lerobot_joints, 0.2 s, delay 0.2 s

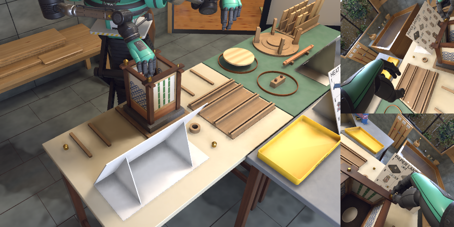R joints 93 -7 -87 71 72 -59 31, 456 255 297, 0 3 -100, 62 78 2, 0, tips 16 43 124, 25 53 126, 5 46 123, -10 41 63, -21 40 57. L joints 133 142 -79 133 87 -101 3, 169 515 383, 0 0 -100, -96 -29 0, 36, tips 15 -21 124, 24 -72 125, 6 -72 126, -10 -40 66, -21 -39 60. Torso joints 324. Base. Camera 1399 505 980, -73 -13 -67, -18 98 1
{"right_j1.pos": 93.2, "right_j2.pos": -7.3, "right_j3.pos": -86.5, "right_j4.pos": 70.9, "right_j5.pos": 71.6, "right_j6.pos": -59.1, "right_j7.pos": 31.4, "right_grip.pos": 0, "right_thumb_x.pos": 15.8, "right_thumb_y.pos": 42.7, "right_thumb_z.pos": 123.7, "right_index_x.pos": 24.8, "right_index_y.pos": 52.6, "right_index_z.pos": 125.9, "right_middle_x.pos": 5.4, "right_middle_y.pos": 46.2, "right_middle_z.pos": 123.2, "right_ring_x.pos": -10.1, "right_ring_y.pos": 40.5, "right_ring_z.pos": 62.6, "right_little_x.pos": -21.0, "right_little_y.pos": 39.9, "right_little_z.pos": 56.6, "left_j1.pos": 132.9, "left_j2.pos": 141.9, "left_j3.pos": -78.8, "left_j4.pos": 132.9, "left_j5.pos": 87.0, "left_j6.pos": -100.8, "left_j7.pos": 3.0, "left_grip.pos": 37, "left_thumb_x.pos": 14.8, "left_thumb_y.pos": -21.2, "left_thumb_z.pos": 124.3, "left_index_x.pos": 23.8, "left_index_y.pos": -72.2, "left_index_z.pos": 125.4, "left_middle_x.pos": 6.2, "left_middle_y.pos": -72.0, "left_middle_z.pos": 125.6, "left_ring_x.pos": -9.9, "left_ring_y.pos": -40.2, "left_ring_z.pos": 66.1, "left_little_x.pos": -21.1, "left_little_y.pos": -38.8, "left_little_z.pos": 59.9, "t1.pos": 324.0, "forward.pos": 0.0, "left.pos": 0.0, "turn_left.pos": 0.0}

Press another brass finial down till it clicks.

{"right_j1.pos": 93.3, "right_j2.pos": -7.2, "right_j3.pos": -86.1, "right_j4.pos": 71.2, "right_j5.pos": 71.6, "right_j6.pos": -60.0, "right_j7.pos": 31.4, "right_grip.pos": 0, "right_thumb_x.pos": 15.6, "right_thumb_y.pos": 47.7, "right_thumb_z.pos": 122.3, "right_index_x.pos": 23.1, "right_index_y.pos": 47.4, "right_index_z.pos": 124.3, "right_middle_x.pos": 5.6, "right_middle_y.pos": 46.7, "right_middle_z.pos": 124.2, "right_ring_x.pos": -10.2, "right_ring_y.pos": 40.4, "right_ring_z.pos": 62.7, "right_little_x.pos": -21.0, "right_little_y.pos": 40.0, "right_little_z.pos": 56.2, "left_j1.pos": 133.0, "left_j2.pos": 141.8, "left_j3.pos": -78.5, "left_j4.pos": 132.9, "left_j5.pos": 87.2, "left_j6.pos": -101.0, "left_j7.pos": 3.1, "left_grip.pos": 38, "left_thumb_x.pos": 14.9, "left_thumb_y.pos": -21.3, "left_thumb_z.pos": 124.3, "left_index_x.pos": 23.8, "left_index_y.pos": -72.2, "left_index_z.pos": 125.4, "left_middle_x.pos": 6.2, "left_middle_y.pos": -72.1, "left_middle_z.pos": 125.6, "left_ring_x.pos": -10.0, "left_ring_y.pos": -39.8, "left_ring_z.pos": 65.9, "left_little_x.pos": -20.8, "left_little_y.pos": -38.6, "left_little_z.pos": 59.9, "t1.pos": 323.4, "forward.pos": 0.1, "left.pos": 0.0, "turn_left.pos": 0.0}
